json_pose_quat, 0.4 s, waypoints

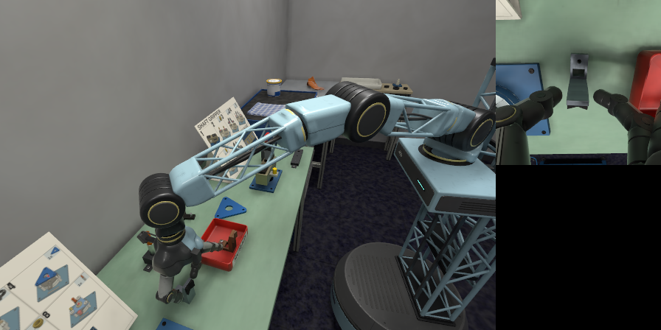R 825 539 931, 1 0 -100, -21 -98 0, 43, tips 0 -35 176, 30 119 162, 0 31 178, -30 124 158. Camera 573 858 1511, 19 -82 -53, -98 -20 -4
{"arm": {"position": [0.825, 0.539, 0.931], "rotation": [0.001, -0.994, 0.105, -0.003], "gripper": 0.043, "thumb": [0.000, -0.035, 0.176], "index": [0.030, 0.119, 0.162], "middle": [0.000, 0.031, 0.178], "ring": [-0.030, 0.124, 0.158]}}

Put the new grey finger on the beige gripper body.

{"arm": {"position": [0.825, 0.539, 0.924], "rotation": [0.001, -0.994, 0.106, -0.004], "gripper": 0.046, "thumb": [0.000, -0.036, 0.176], "index": [0.030, 0.125, 0.157], "middle": [0.000, 0.034, 0.178]}}
